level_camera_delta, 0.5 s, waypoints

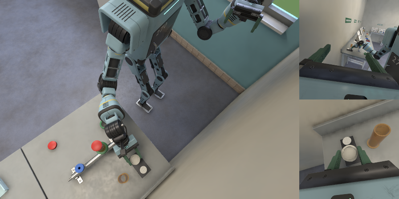R -64 867 45, 41 70 -58, -82 1 -57, 49. L 404 509 588, -55 7 -84, -83 9 55, 110. Base. Camera 941, 1 92 40, 100 -1 0

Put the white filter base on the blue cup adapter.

R499469501500500500498 B500500500
